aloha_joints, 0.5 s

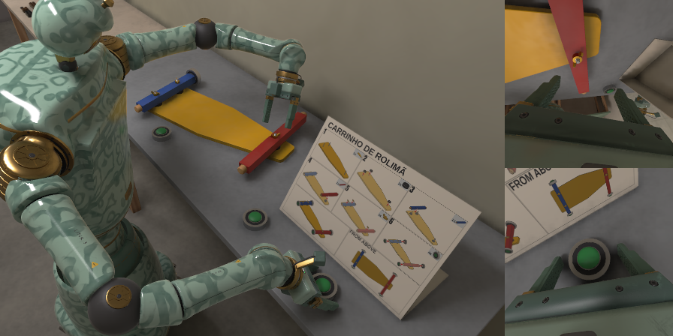R joints 75 47 -80 81 -134 41 13, 689 -261 817, 66 25 -71, 35 -94 0, 96. L joints 100 44 -93 67 -87 101 26, 575 244 927, -18 -54 -82, 65 -70 31, 96. Torso joints 251. Base. Camera 545 -775 1648, -3 74 -67, 100 5 1
[1.740, 0.775, -1.617, 1.171, -1.512, 1.770, 0.457, 0.88, 1.316, 0.817, -1.390, 1.421, -2.336, 0.724, 0.227, 0.88, 0.251, 0.000, 0.000, 0.000]

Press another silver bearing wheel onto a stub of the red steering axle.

[1.740, 0.775, -1.617, 1.171, -1.512, 1.770, 0.457, 0.88, 1.317, 0.818, -1.390, 1.421, -2.332, 0.726, 0.224, 0.52, 0.251, 0.000, 0.000, 0.000]
